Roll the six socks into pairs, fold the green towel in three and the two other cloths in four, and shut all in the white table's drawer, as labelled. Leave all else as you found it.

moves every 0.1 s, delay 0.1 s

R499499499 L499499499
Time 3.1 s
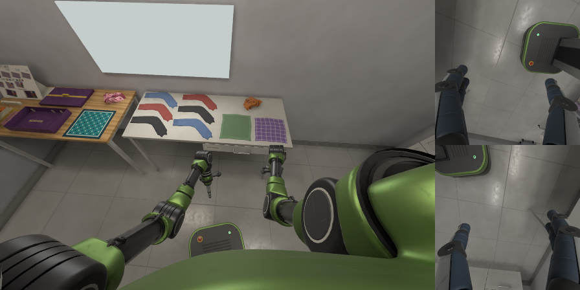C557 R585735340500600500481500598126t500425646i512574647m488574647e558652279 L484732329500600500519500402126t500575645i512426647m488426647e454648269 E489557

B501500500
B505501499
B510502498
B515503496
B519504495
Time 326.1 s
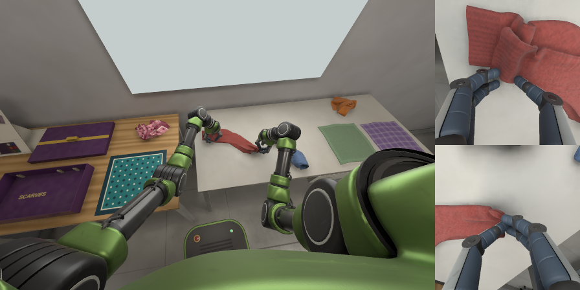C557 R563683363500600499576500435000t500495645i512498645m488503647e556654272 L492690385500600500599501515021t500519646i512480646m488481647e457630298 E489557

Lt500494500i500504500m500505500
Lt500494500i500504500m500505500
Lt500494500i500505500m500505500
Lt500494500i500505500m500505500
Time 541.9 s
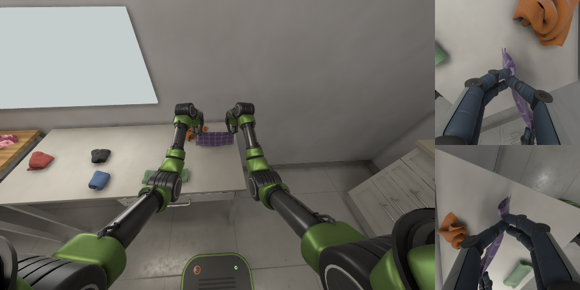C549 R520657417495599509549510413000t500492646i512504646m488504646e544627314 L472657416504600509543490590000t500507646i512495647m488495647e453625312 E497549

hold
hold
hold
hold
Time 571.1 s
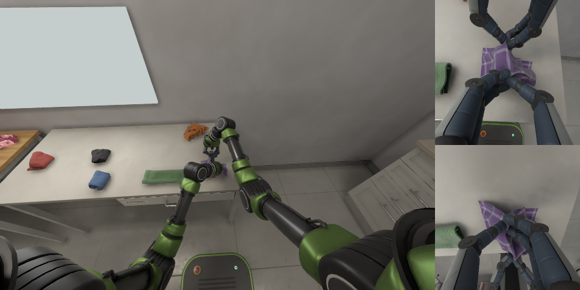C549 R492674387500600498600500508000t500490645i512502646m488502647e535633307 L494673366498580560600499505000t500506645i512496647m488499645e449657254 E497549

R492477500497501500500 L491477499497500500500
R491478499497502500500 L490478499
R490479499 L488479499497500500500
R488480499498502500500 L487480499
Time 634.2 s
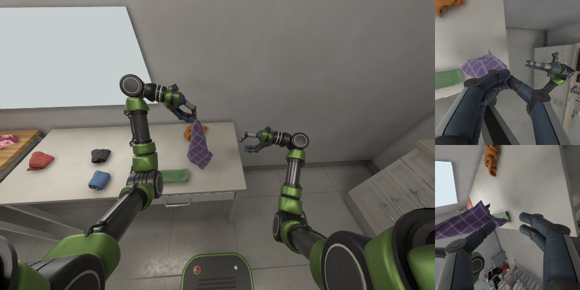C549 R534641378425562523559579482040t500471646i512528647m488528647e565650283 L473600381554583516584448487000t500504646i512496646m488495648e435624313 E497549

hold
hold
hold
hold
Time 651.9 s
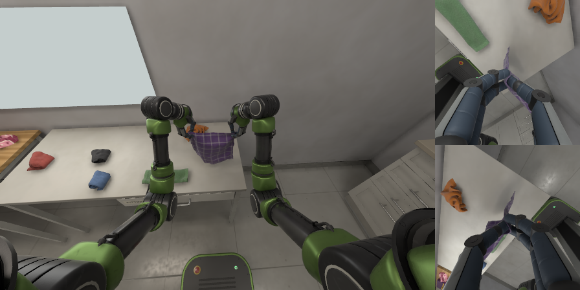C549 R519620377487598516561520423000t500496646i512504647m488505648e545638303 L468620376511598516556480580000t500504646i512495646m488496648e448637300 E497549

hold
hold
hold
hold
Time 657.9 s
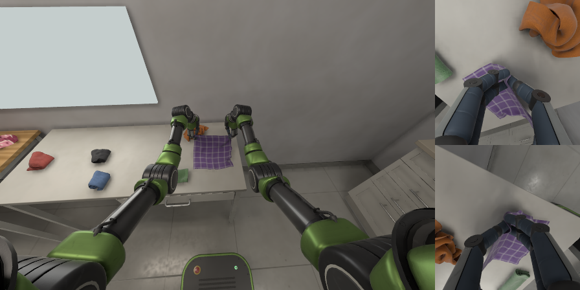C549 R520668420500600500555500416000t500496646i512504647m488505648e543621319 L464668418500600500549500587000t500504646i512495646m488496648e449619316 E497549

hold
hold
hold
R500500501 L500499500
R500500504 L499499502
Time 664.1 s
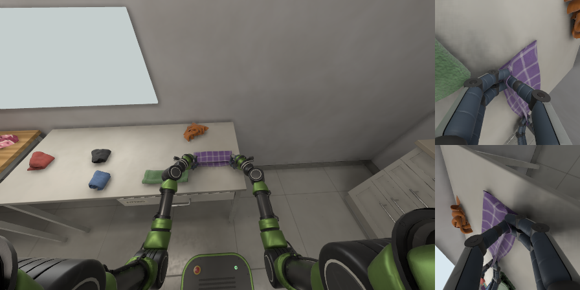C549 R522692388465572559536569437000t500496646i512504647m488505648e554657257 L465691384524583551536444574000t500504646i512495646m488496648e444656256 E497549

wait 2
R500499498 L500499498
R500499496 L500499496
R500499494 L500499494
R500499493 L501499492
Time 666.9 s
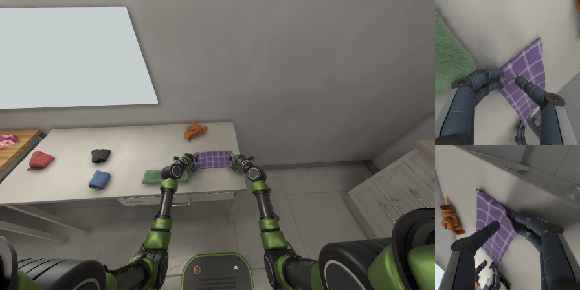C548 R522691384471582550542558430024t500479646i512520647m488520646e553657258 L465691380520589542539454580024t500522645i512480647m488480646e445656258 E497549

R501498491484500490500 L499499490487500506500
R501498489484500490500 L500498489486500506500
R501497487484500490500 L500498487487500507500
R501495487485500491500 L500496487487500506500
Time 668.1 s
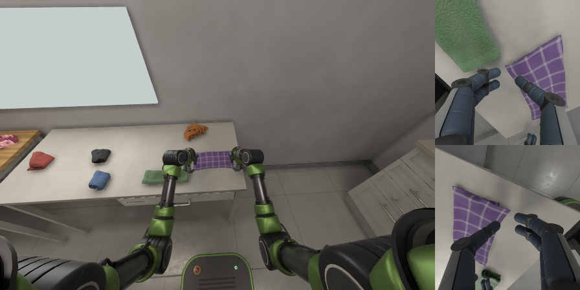C549 R524683376490598518550520416024t500479646i512520647m488520646e551655269 L464683373507599514543484589024t500522645i512480647m488480646e446654266 E497549

R503481508 L497481508
R503483510 L497483510
R502484511 L497484511
R502487510 L497487510
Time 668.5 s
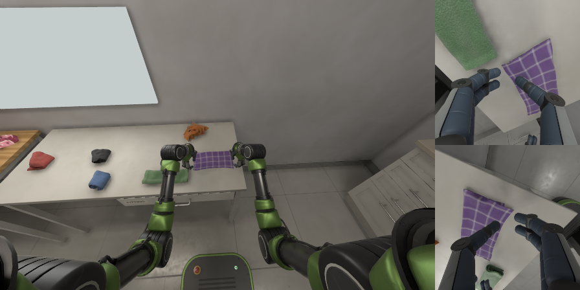C549 R525676378490598517550520416024t500479646i512520647m488520646e551654273 L463676375507599514543484589024t500522645i512480647m488480646e446653270 E497549

R501490507 L498490507
R501494504
hold
hold
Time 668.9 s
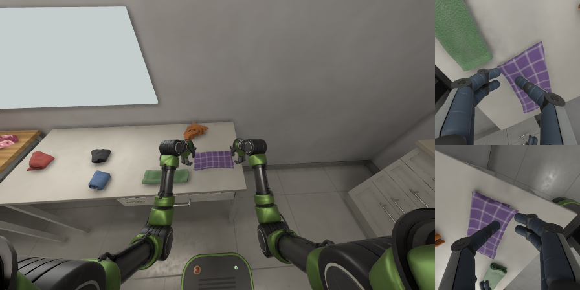C549 R526673381490598517550520416024t500479646i512520647m488520646e550653277 L462673378507599514543485589024t500522645i512480647m488480646e446652274 E497549

hold
R498501504499500499500t500498500i500502500m500502500 L501501505499500500500t500502500i500498500m500498500
R496502510497500498500 L502502510498501501500
R493505517495499497500 L503505517496501502500
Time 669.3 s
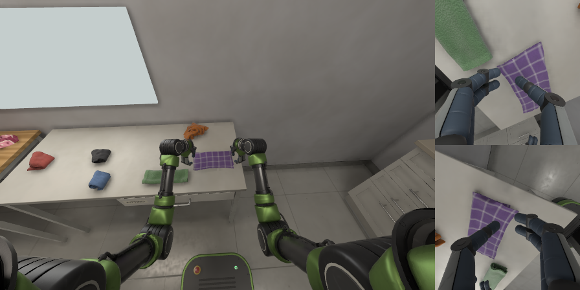C548 R526673382490598517550519416025t500478646i512521647m488521646e550652277 L462673379507599514543485589026t500522645i512480647m488479646e446652275 E497549

R492507522494499496500 L503507522495502502500
R491509524494499496500 L504510524495502502500
R491510524494499496500 L504510524495502502500
R492511523494499496500 L504511523496501503500
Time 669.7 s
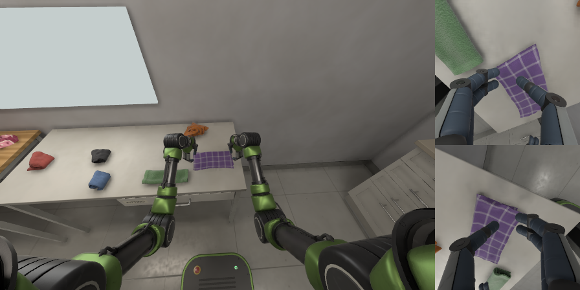C549 R523676390495599509552510415027t500477646i512522647m488522646e548648288 L463676387504600507546492589028t500523645i512478647m488478646e447647284 E497549

R492512523495499497500 L504512523496501503500
R492513523495500497500 L504513522496501503500
R492514522496500497500 L504514522496501502500
R493515522496500497500 L503515522496501502500
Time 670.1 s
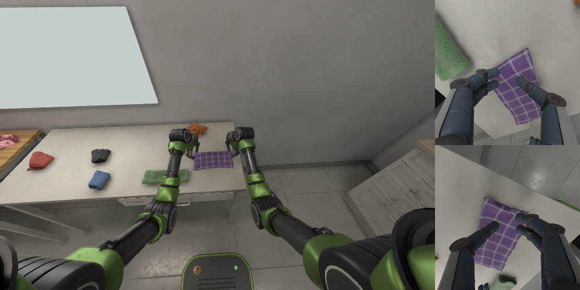C549 R521680397498600503552503415027t500477646i512522647m488522646e546643296 L465680393501600502547497588028t500523645i512478647m488478646e448643291 E497549

R493515521496500497500 L503516522497500502500
R494516521496500498500 L503516521497500502500
R494516520497500498500 L503516520497500502500
R495519516 L502518517
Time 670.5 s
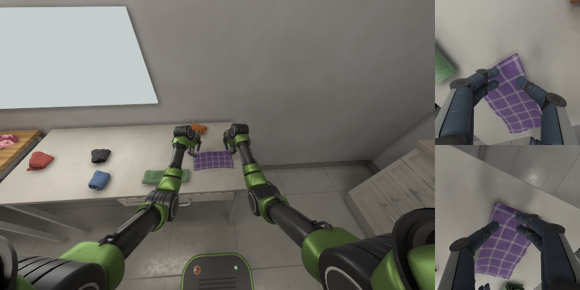C549 R518687405501600497552497415027t500477646i512522647m488522646e543635307 L466687402499600497547503588028t500523645i512478647m488478646e450635301 E497549

R496521512499500499500 L502520512499500501500
R498519506 L501519506
R499514503 L501515502
R500508500
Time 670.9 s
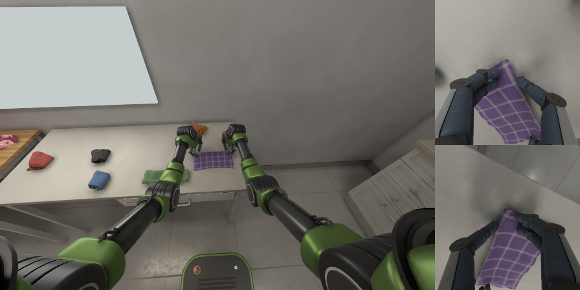C549 R517693408502600496552495415027t500477646i512522647m488522646e542631310 L466693405498600496547505588028t500523645i512478647m488478646e451631305 E497549

hold
L500500499500500500500
hold
Rt500499500
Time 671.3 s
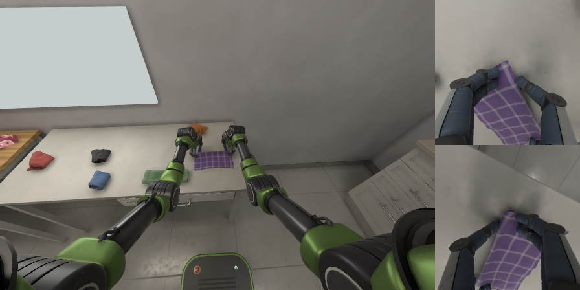C549 R517694409502600496552496415027t500478645i512522647m488522646e542631311 L466694405498600496547505588028t500523645i512479647m488478646e451631306 E497549

Li500499500
Rt500504500i500495500m500495500 Lt500496500i500505500m500504500
hold
Rt500504500i500495500 Lm500504500
Rt500504500i500495500m500495500 Lt500496500i500505500m500505500
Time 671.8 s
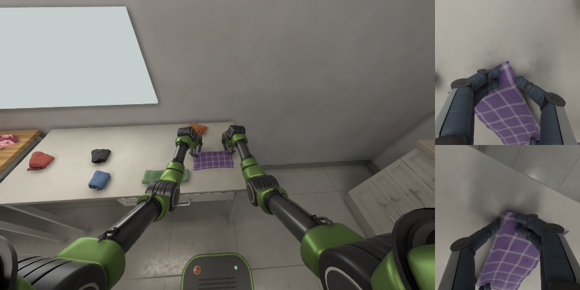C549 R517694409502600496552496415022t500480645i512519647m488519647e542631311 L466694405498600496547505588023t500521645i512481647m488480646e451631306 E497549

Rt500504500i500495500m500495500 Lt500496500i500505500
Rt500504500i500495500m500495500 Li500505500m500505500
Rt500504500i500495500m500495500 Lt500496500i500505500m500505500
Rt500505500i500495500m500495500 Lt500496500i500505500m500505500
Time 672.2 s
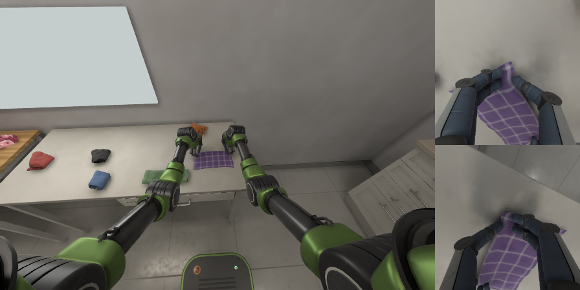C549 R517694409502600496552496415013t500484645i512515647m488514647e542631311 L466694405498600496547505588014t500517645i512486647m488485646e451631306 E497549

Rt500505500i500495500m500495500 Lt500496500i500505500m500505500
Rt500505500i500495500m500494500 Lt500496500i500505500m500505500
Rt500505500i500495500m500494500 Lt500496500i500505500m500505500
Rt500506500i500495500m500494500 Lt500496500i500505500m500506500
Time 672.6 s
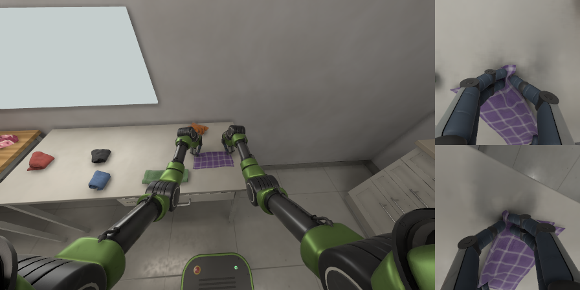C549 R517694409502600496552496415004t500488646i512510647m488510647e542630311 L466694406498600496547505588006t500513645i512491647m488489647e451631306 E497549

Rt500506500i500495500m500493500 Lt500496500i500505500m500506500
Rt500507499i500494500m500493499 Lt500495500i500505500m500506500
Rt500502499i500494500m500493499 Lt500494500i500506500m500506500
Rt500506498i500496499m500495498 Lt500496498i500504498m500504498
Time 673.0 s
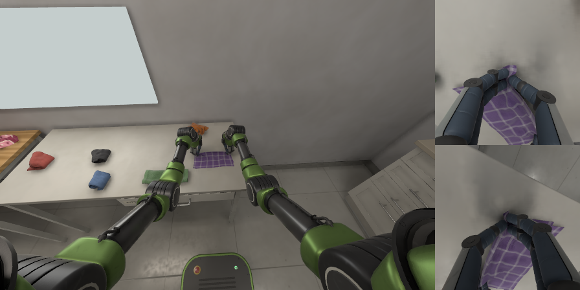C549 R517694409502600496552496415000t500491647i512507648m488505648e542630311 L466694406498600496547505588000t500511646i512494648m488494648e451631306 E497549

Rt500510496i500494497m500493497 Lt500491496i500508496m500508496
Rt500513495i500492496m500491496 Lt500488494i500510495m500510495
Lt500488495
Rt500512495
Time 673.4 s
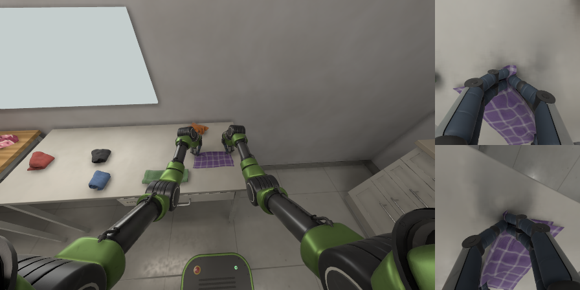C549 R517694409502600496552496415000t500492647i512505647m488504648e542630311 L466694406498600496547505588000t500511646i512494647m488495648e451631306 E497549

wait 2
R501497497t500515493i500490495m500488494 L500496499t500485494i500513495m500513495
R501491496t500516492i500489495m500487494 L500490499t500483493i500514494m500514494
R501482496 L500481499
R500474497i500489495 L500475499501500500500t500483492
R500471497502500501500 L500471498502500499500
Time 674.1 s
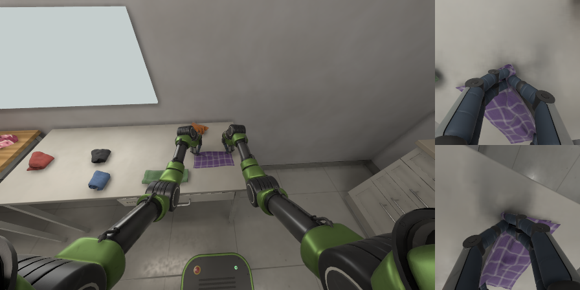C549 R517690408502600496552495415000t500493646i512505647m488504648e542632310 L466690405498600496547505588000t500510647i512495648m488496648e451631305 E497549

R501471498503500501500 L499471499503500499500
R502471498504500502500 L499471500504500498500
R502471499505500503500 L498471501505500497500
R502471499505500503500 L498471501505500497500
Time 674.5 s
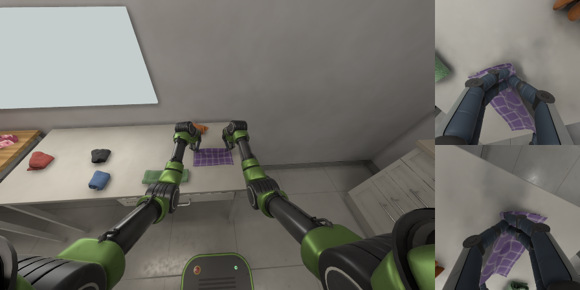C549 R518681408501600500552499415000t500493646i512505647m488504648e543633308 L466681406499600499547501588000t500510647i512495648m488496648e450633304 E497549

R502471500505500503500 L498470501505500497500
R502471501504500503500 L498471502504500498500
R502472503503500503500 L498472505504500498500
R502473505503500502500 L498473507503500498500
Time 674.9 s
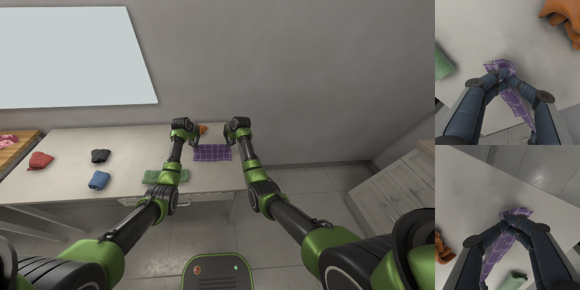C549 R518672409497600505552506415000t500493646i512505647m488504648e544634307 L466671407503600505547494588000t500510647i512495648m488496648e449633304 E497549

R502473508503500502500 L498473510503500498500
R501474511503500502500 L498473511503500498500
R501475512503500501500 L498474512503500499500
R501479510502500501500 L498479510503500499500
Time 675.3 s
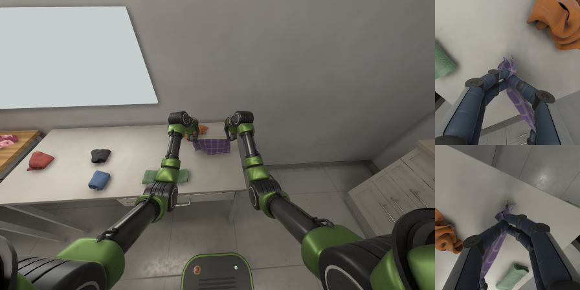C549 R518663412494599509552510415000t500493646i512505647m488503648e544632310 L465663410505600508547490588000t500510647i512495648m488496648e449631306 E497549

R502485507 L498485508
R502491504 L499491504
R502496502501500500500
Rm500488494
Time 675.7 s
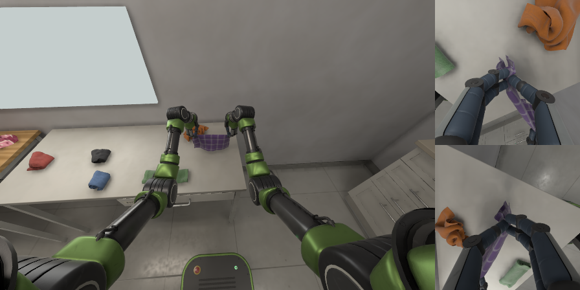C549 R518658414493599510552512415000t500493646i512505647m488503648e544630311 L465658413506599510547488588000t500511647i512495648m488496648e448629308 E497549

L499499499
hold
hold
hold
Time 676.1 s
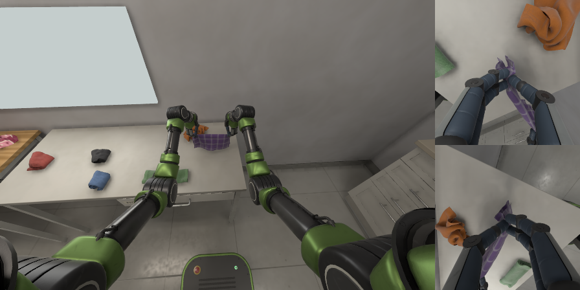C549 R518658415493599511552513416000t500493646i512505647m488503648e544630312 L465658413506599511547488588000t500511647i512495648m488496648e448629308 E497549

hold
hold
hold
hold
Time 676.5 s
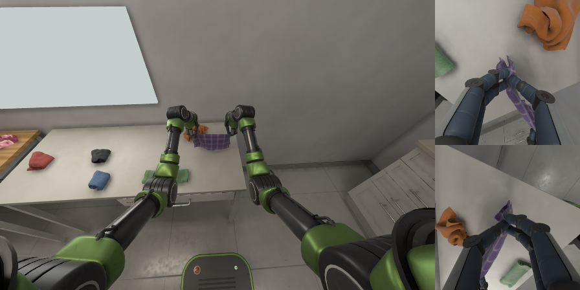C549 R518658415493599511552513416000t500493646i512505647m488503648e544630311 L465658413506599511547488588000t500511647i512495648m488496648e448629308 E497549

hold
hold
hold
hold
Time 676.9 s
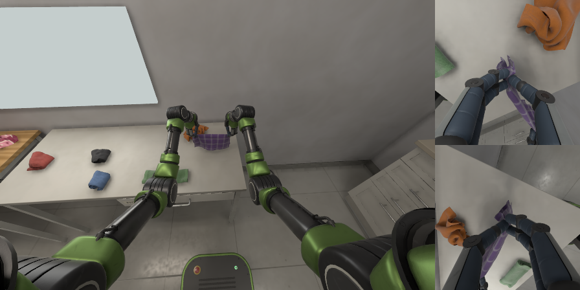C549 R518658415493599511552513416000t500493646i512505647m488503648e544630311 L465658413506599511547488588000t500511647i512495648m488496648e448629308 E497549

hold
hold
hold
hold
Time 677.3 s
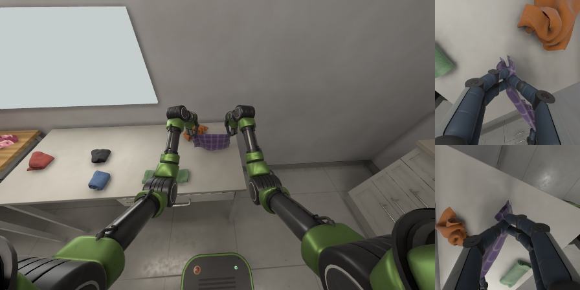C549 R518658415493599511552513416000t500493646i512505647m488503648e544630311 L465658413506599511547488588000t500511647i512495648m488496648e448629308 E497549

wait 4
R502503495 L500503495
R502506491501500501500 L501506491501499499500
R503511485503500502500 L502511486502499499500
R504514482504500502500 L503514482503498498500
R504517479505500502500 L504516480504499498500
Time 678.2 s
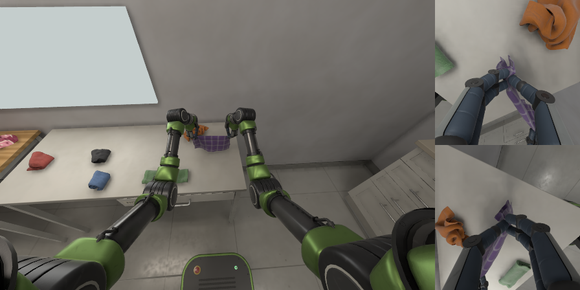C549 R518660412492599512552515416000t500493646i512505647m488503648e544633309 L466660410506599512546486588000t500511647i512495648m488496648e449631306 E497549

R504517479505500503500 L504517478505499498500
R504518478506500503500 L503517478505500498500
R504517478506500504500 L503517478505500498500
R503517477506500504500 L502516478506500497500
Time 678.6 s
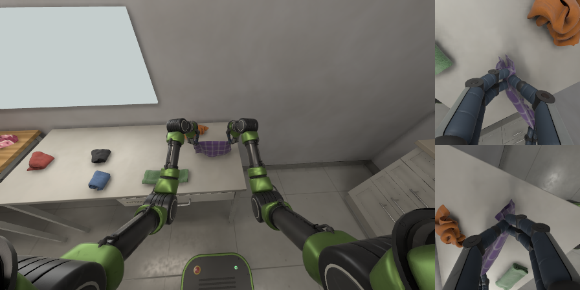C549 R520666406489598519551522417000t500493646i512505647m488503648e546640300 L467666404509598517545481587000t500511647i512495648m488496648e448639297 E497549

R503516478506500504500 L502516478506500497500
R503516478507500504500 L502516478507500496500
R503516478507500504500 L502516478507500496500
R503516478508500505500 L502516478507500496500
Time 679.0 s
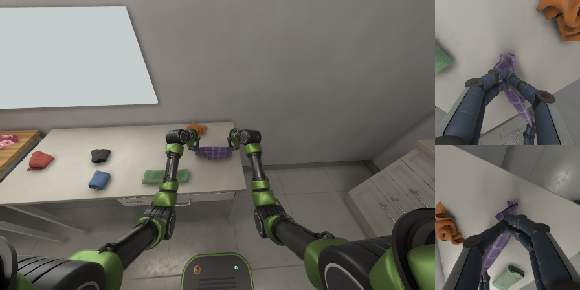C549 R520671399484595526550530419000t500494646i512505647m488503648e548647289 L468671397512596524544473586000t500511647i512495648m488496648e447645287 E497549

R503516478508500505500 L502516478507500496500
R504517478508500505500 L502516478508500496500
R504517478508500505500 L502517478508500496500
R503517478508500505500 L501517478508500496500
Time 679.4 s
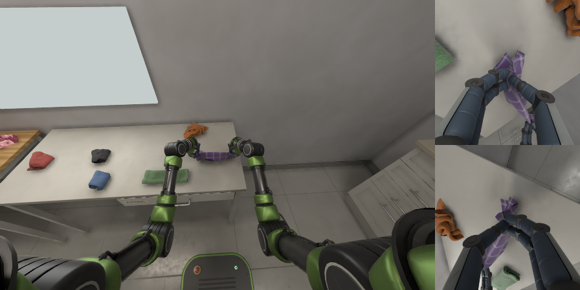C549 R521677392479592534548540422000t500494646i512505647m488504648e551652277 L469677391516593532542464583000t500510647i512495648m488496648e446651276 E497549

R503516478509500506500 L501516478508500496500
R503516478509500506500 L501516478508500496500
R503516478509500506500 L501516478509500496500
R503517478509500506500 L501517478509500495500
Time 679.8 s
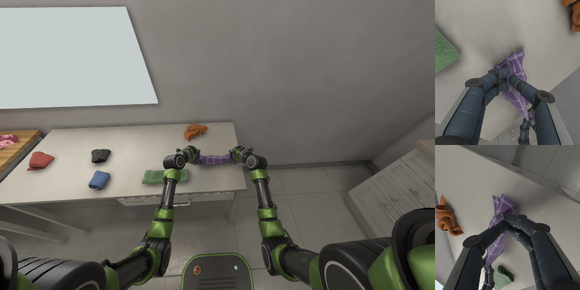C549 R522682385473586543545551427000t500494646i512505647m488504648e553656265 L469682384520589541541455579000t500511647i512495648m488496648e445655264 E497549

R503517478510500506500 L502517478509500495500
R502516478510500506500 L502516477509500495500
R502515477510500506500 L501515477509500495500
R502512476509500505500 L500513475509500496500
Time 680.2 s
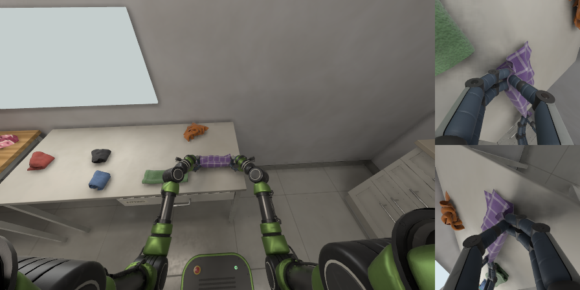C548 R523688379468579552542561433000t500494646i512505647m488504648e554657253 L470688377525583549538445574000t500510647i512495648m488496648e445657252 E497549

R502510475508500505500 L500510476508500496500
R502507479507500504500 L500507479506500497500
R501504484505500503500 L500504484504500498500
R501502491 L500502490503500499500
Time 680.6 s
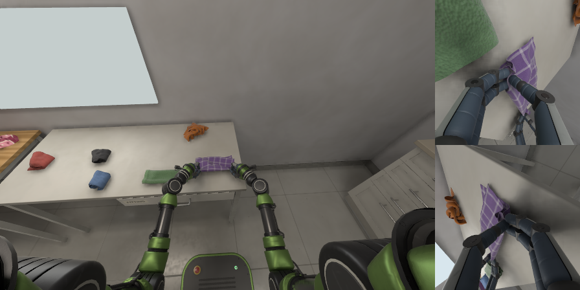C548 R523691371463572559538570439000t500494646i512505647m488504648e555658241 L470691370529577557535437569000t500511647i512495648m488496648e444658240 E497549

hold
hold
hold
hold
hold
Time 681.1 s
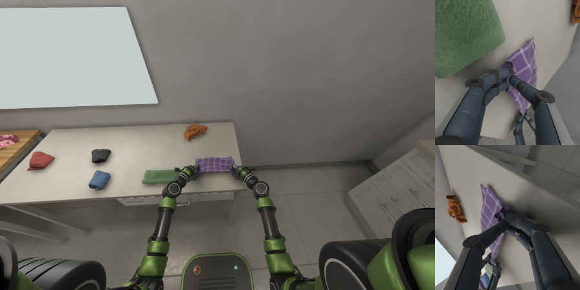C548 R523692370463571560538570440000t500494646i512505647m488504648e555657240 L470692369529576558535435568000t500511647i512495648m488496648e444658238 E497549

hold
R500496496499500499500 L500496496499500500500
R500492492498500499500 L500492492
R499487487496500498500 L501487487499501500500
R500483483495499497500 L501483483499502501500
R500482482494499496500 L501482482498502501500
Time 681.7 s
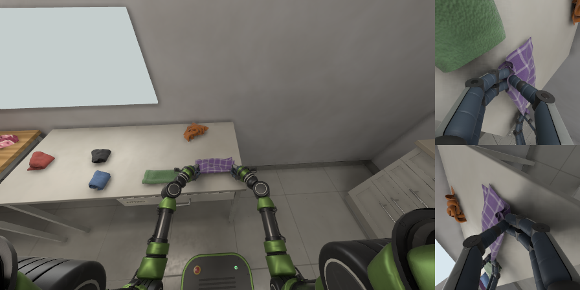C548 R523690368464573558538569438000t500494646i512505647m488504648e555657239 L470690367529577557535436568000t500511647i512495648m488496648e444658237 E497549

R501481481494499496500 L501482481497502501500
R501481482495499497500 L501481482497502501500
R501481482495499497500 L500481482497503502500
R500481482495499497500 L500480482497503502500
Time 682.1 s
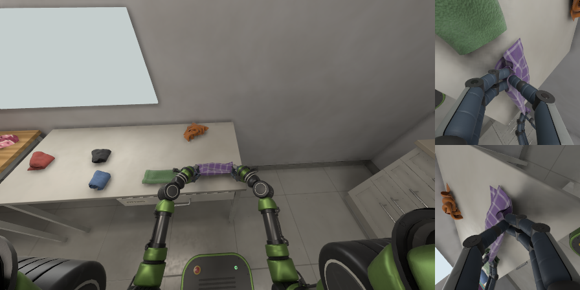C548 R523684363466578553542563434000t500494646i512505647m488504648e555657235 L471684361529579554537438569000t500510647i512495648m488496648e444657233 E497549

R500480483495498497500 L500480483496503502500
R500479483495498497500 L501480483496502502500
R500479483495497497500 L501480483495502503500
R501479483495497497500 L501480483495502503500
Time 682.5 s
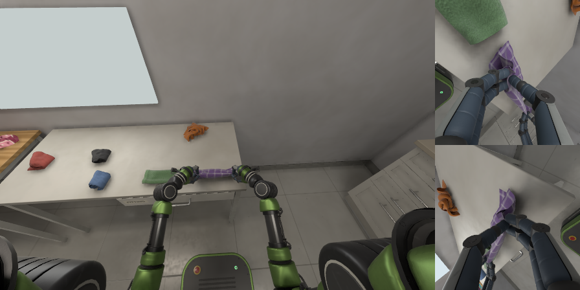C548 R523678357468582548545558432000t500494646i512505647m488504648e555657233 L471677356529581550541442570000t500510647i512495648m488496648e443657230 E497549

R501480483495497497500 L500479483495503503500
R501480483496497497500 L500480483495503503500
R500481482496497496500 L500481482495503503500
R500482481496497497500 L501482481495503503500
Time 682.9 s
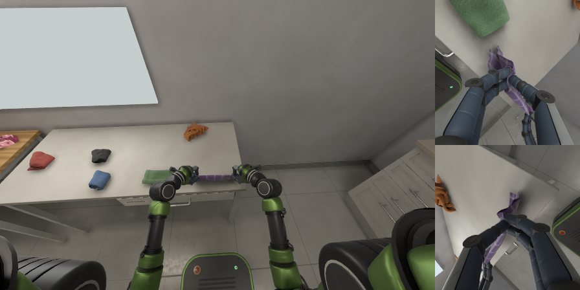C548 R524671351470585542549552430000t500494646i512505647m488504648e555657233 L471671350528585545545447572000t500510647i512495648m488496648e443657230 E497549

R500483480496497497500 L501483479495503503500
R501484479496497497500 L501484479496503502500
R501485478497497498500 L501485478497503502500
R501487477497497498500 L501487477497503502500
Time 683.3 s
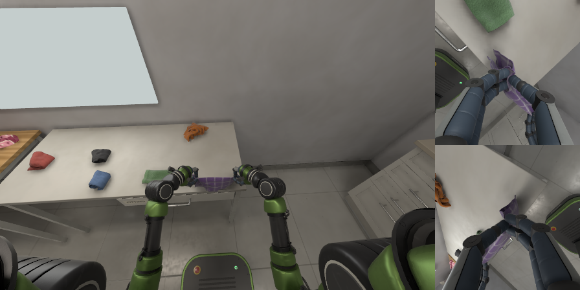C548 R524666345471588538553547430000t500494646i512505647m488504648e555656232 L471666344526588539549453573000t500510647i512495648m488496648e443657229 E497549

R501488477497497498500 L501488477497503502500
R501491477496498497500 L501492477495502503500
R500496480495498496500 L501496480494502504500
R500506485494499495500 L501506485494501504500
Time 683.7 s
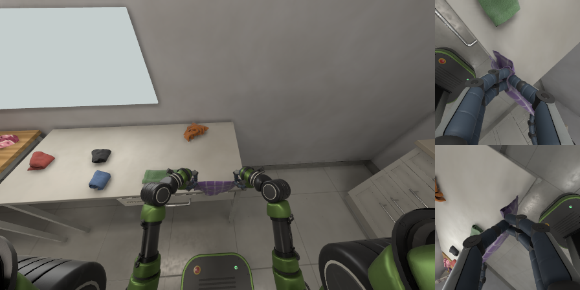C548 R524662338473590534557543430000t500494646i512505647m488504648e556656229 L472662336525590535552457573000t500510647i512495648m488496648e443656226 E497549

R500515491495499495500 L500515491495501504500
R500522495495500496500 L500522495495500503500
R500524497496500497500 L500523497496500503500
R500520499497500498500 L500520498497500502500
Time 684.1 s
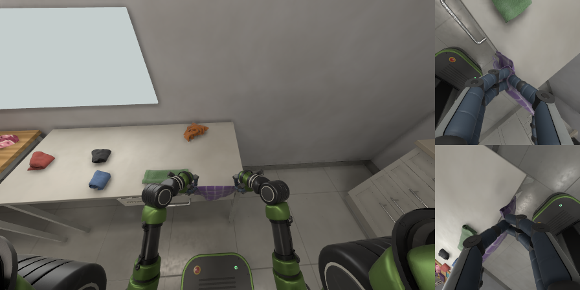C548 R524667334478594527560535428000t500494646i512505647m488504648e557656227 L472666332521594528555465576000t500510647i512495648m488496648e442656225 E497549

R500515499 L500515499
R500508499 L500508499499500501500
hold
hold
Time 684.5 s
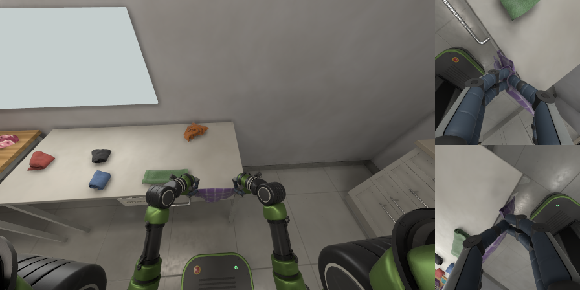C548 R524671334479594525560533427000t500494646i512505647m488504648e557655227 L472671332519594526556467576000t500510647i512495648m488496648e442656224 E497549

hold
hold
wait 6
R500504500500500499500 L500504500
R500509500499500499500 L500509500
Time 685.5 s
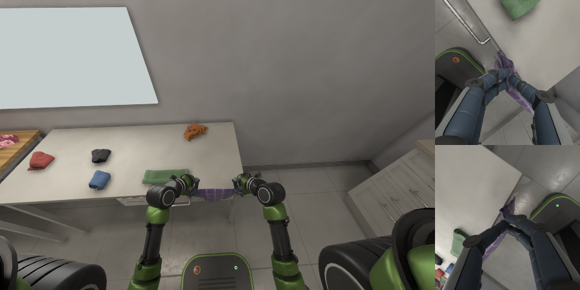C548 R524672334479594525560533427000t500494646i512505647m488504648e557655227 L472671332519595526556468577000t500510647i512495648m488496648e442656224 E497549

R500515501 L500515501499500501500
R500518503498501498500 L500519503498499501500
R500521505497501498500 L500520505497499502500
R500521507497502497500 L500521507497499502500
